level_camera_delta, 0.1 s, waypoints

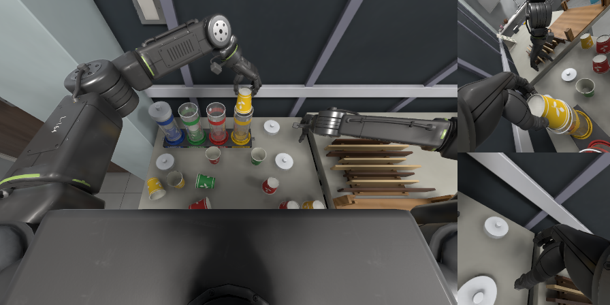R 301 524 362, 0 100 0, 30 0 95, 74, tips 13 -4 105, 17 83 105, 3 83 105, -11 84 102, -23 83 88. L 60 385 432, 0 100 0, -100 0 6, 43, tips 13 -9 105, 18 -64 105, 3 -65 105, -10 -59 102, -24 -61 92. Base. Head 0 63. Camera 648, 0 89 45, 100 0 0

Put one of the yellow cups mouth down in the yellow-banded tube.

R500500500500500500501t500500500m500500500r500500500l500500500 L504502500506500501486t500496500i500503500m500500500r500500500l500500500 B500500500 E500499
